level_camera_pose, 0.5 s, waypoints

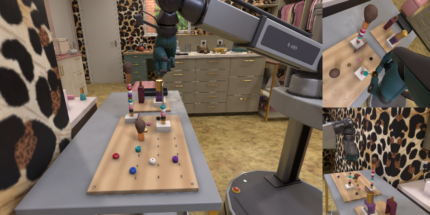R 0 127 609, 8 92 -38, -22 39 90, 0, tips 18 34 105, 19 59 104, 7 32 71, -8 29 65, -17 31 57. Base. Camera 316, -1 35 94, 100 2 0
R500532402508592462478539590000t500500500i500500500m500500500r500500500l500500500 B500500500

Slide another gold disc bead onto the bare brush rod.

R504534404508592462480539590000t500503497i501495498r500500499l501500501
